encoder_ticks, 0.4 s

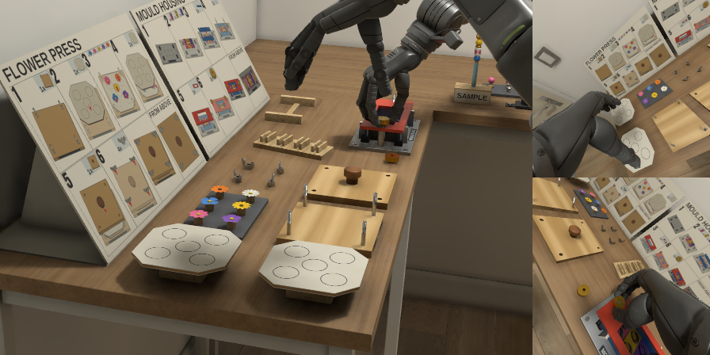R joints 122 60 -113 121 73 -51 41, 490 -188 864, 0 0 -100, 89 47 0, 17, tips 15 31 124, 25 63 125, 6 63 125, -10 41 57, -21 41 52. L joints 120 64 -74 107 83 -93 42, 499 307 1059, 0 0 -100, -100 0 0, 96, tips 15 12 123, 21 -106 124, 4 -106 125, -13 -107 122, -28 -104 102. Torso joints 175. Base. Camera 333 1354 1340, 23 -90 -37, -97 -25 3
3432,2727,765,3429,2883,1471,2520,17,15,31,124,25,63,125,6,63,125,-10,41,57,-21,41,52,3408,2776,1209,3269,2990,995,2527,96,15,12,123,21,-106,124,4,-106,125,-13,-107,122,-28,-104,102,175,0,0,2048

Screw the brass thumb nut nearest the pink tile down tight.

3406,2589,804,3467,2738,1119,3164,2,18,50,118,22,51,121,6,53,120,-11,42,57,-21,42,51,3407,2776,1208,3269,2990,995,2527,96,15,12,123,21,-106,124,4,-106,125,-13,-107,122,-28,-104,102,174,0,0,2048
